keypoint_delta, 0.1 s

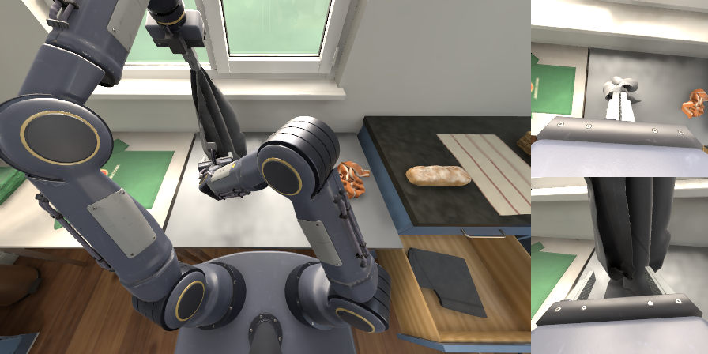R -187 524 456, -21 46 86, 97 0 24, 90. L -195 223 533, 0 91 42, 100 0 -1, 2. Base. Head 0 55. Camera 1111, 0 82 57, 100 0 0

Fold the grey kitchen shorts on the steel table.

R499514524488494495495495505 L500499499496500501505500501 E499500
